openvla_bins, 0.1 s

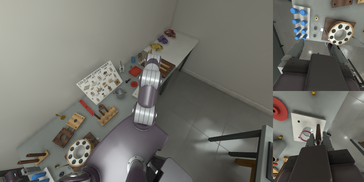R 122 -42 1010, -1 53 85, 99 14 -8, 30. L -573 461 489, 0 53 85, 67 -63 39, 94. Base. Head -48 58. Camera 962, 0 -53 -85

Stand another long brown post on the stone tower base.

129 124 121 128 128 128 81 128 128 128 128 128 128 255 128 128 128 128 128
